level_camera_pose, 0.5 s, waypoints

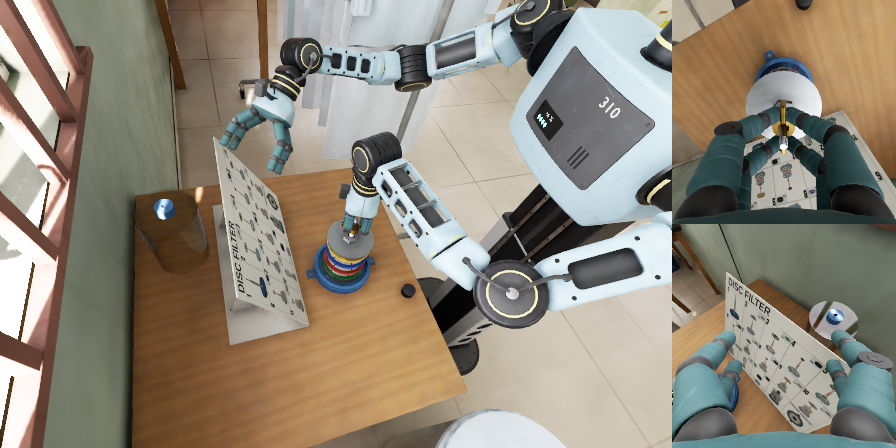R -103 523 527, -38 62 -69, -87 1 49, 99, tips 19 -58 131, 19 58 131, -19 58 131, -19 -58 131. L 129 638 450, 1 100 0, -12 0 -99, 0, tips 19 6 130, 19 -8 131, -19 -8 130, -19 7 130. Base. Camera 848, 11 81 57, 99 -13 0
R474631382462562431413501549099t500500500i500500500m500500500r500500500 L532660362501600500488500401000t500500500i500500500m500500500r500500500 B500500500

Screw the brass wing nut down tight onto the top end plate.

R474631382462562431413501549100 L532662362500600500488500401000t500474483i500541464m500539466r500461467
